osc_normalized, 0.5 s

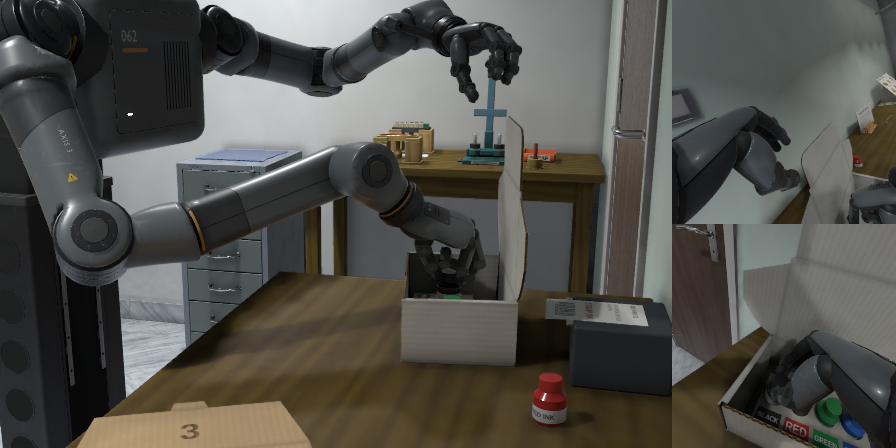R 581 52 870, -6 41 -91, 95 29 7, 16, tips 18 29 123, 25 63 125, 6 61 124, -14 43 56. L 601 153 1135, 33 -53 -78, -79 31 -54, 39, tips 17 -19 123, 26 -74 125, 6 -75 125, -13 -40 67. Base. Camera 870 -1020 1192, -39 89 -22, 92 40 -1

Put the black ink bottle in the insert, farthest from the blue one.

[-0.004, -0.002, -0.076, 0.000, 0.000, 0.000, 0.97, 0.000, 0.000, 0.000, 0.000, 0.000, 0.000, 0.000, 0.000, 0.000, 0.000, 0.000, 0.000, 0.000, 0.000, 0.000, 0.000, 0.000, 0.000, 0.19, 0.000, 0.000, 0.000, 0.000, 0.000, 0.000, 0.000, 0.000, 0.000, 0.000, 0.000, 0.000, 0.000, 0.000, 0.000]
